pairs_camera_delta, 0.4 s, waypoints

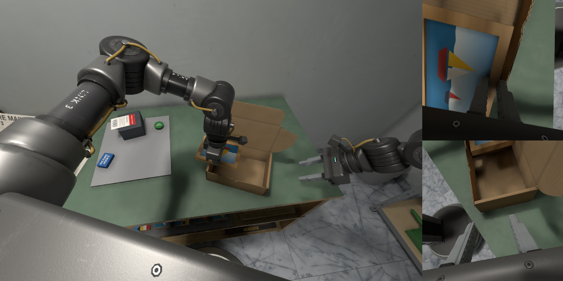R 315 104 596, -60 32 73, 31 -75 59, 50. L 21 77 678, 1 62 79, -29 75 -59, 14. Base. Head 15 52. Camera 1514, 0 -62 -79

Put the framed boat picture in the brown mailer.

R: position x=-1 y=+0 z=+0 | L: position x=+88 y=+17 z=-12 rotation rx=+0.2 ry=+0.2 rz=-0.2 grip=-14 | base forward=+0 left=+0 turn_left=+0.0
